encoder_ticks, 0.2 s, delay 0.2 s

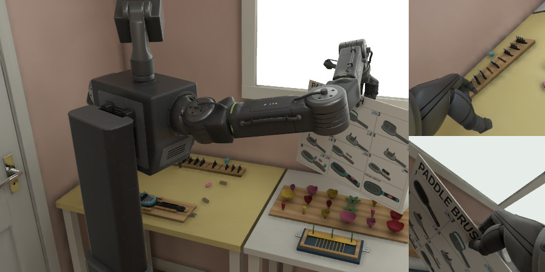R joints 121 71 -106 93 86 -68 23, 558 -402 1282, 0 0 -100, 100 0 0, 0, tips 12 30 104, 16 42 105, 4 41 103, -10 37 102, -23 41 92. L joints 1 30 -11 99 7 -63 39, 488 319 875, 0 0 -100, -94 -33 0, 38, tips 13 -4 104, 12 -74 105, 5 -36 62, -9 -34 56, -18 -33 50. Torso joints 871. Base. Camera -708 -958 1758, 66 64 -40, 68 -73 -4
3420,2853,847,3102,3030,1271,2307,0,12,30,104,16,42,105,4,41,103,-10,37,102,-23,41,92,2060,2385,1919,3172,2130,1335,2486,38,13,-4,104,12,-74,105,5,-36,62,-9,-34,56,-18,-33,50,871,0,0,2048

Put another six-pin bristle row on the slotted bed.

3421,2854,848,3103,3030,1270,2308,0,12,45,99,16,32,102,4,40,102,-9,34,100,-23,41,92,2299,2322,1869,2868,2154,1413,2407,38,13,-4,104,12,-73,105,5,-36,62,-9,-33,56,-17,-33,50,871,0,0,2048
